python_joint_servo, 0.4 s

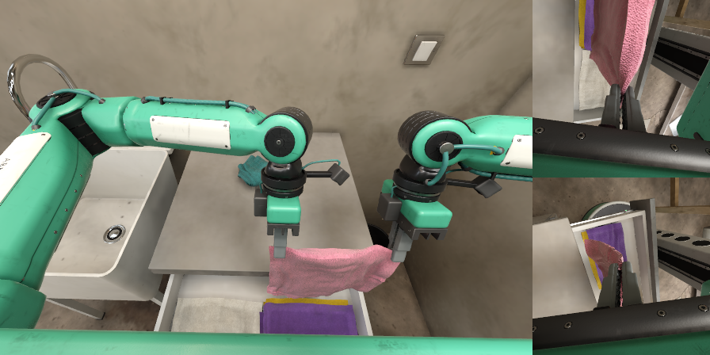R joints 104 59 -101 137 -61 92 -13, 305 -231 1066, -41 -1 -91, -91 0 41, 4. L joints 88 16 -84 120 115 -90 15, 308 -21 1069, -41 1 -91, -91 1 41, 4. Torso joints 673. Base. Camera 133 0 1461, 66 1 -75, 2 -100 0
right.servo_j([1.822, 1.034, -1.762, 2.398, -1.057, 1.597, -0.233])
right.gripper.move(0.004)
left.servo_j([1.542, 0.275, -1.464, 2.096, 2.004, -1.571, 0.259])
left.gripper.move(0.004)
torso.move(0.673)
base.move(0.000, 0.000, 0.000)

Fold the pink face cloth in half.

right.servo_j([1.765, 1.010, -1.839, 2.352, -1.165, 1.542, -0.279])
right.gripper.move(0.000)
left.servo_j([1.485, 0.288, -1.523, 2.058, 1.920, -1.555, 0.193])
left.gripper.move(0.003)
torso.move(0.671)
